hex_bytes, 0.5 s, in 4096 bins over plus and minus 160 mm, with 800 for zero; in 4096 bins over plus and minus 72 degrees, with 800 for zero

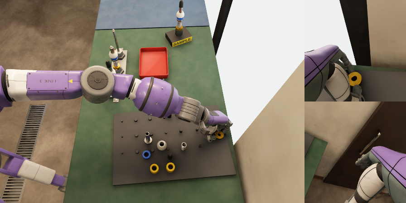R -208 424 -21, 0 100 0, 96 0 -29, 96, tips 15 -12 123, 21 106 124, 4 106 125, -13 107 122. L 224 797 314, 19 93 -33, -86 0 -50, 17, tips 17 -23 107, 17 -67 108, 6 -44 74, -10 -40 66. Base. Camera 806, -3 86 51, 100 4 0

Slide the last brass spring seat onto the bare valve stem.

8008008008008008000008008008008008008008008008008008008008067FB7FC800800800FDB8007DF7F58048217F080A8017B58007FE7C9800800800
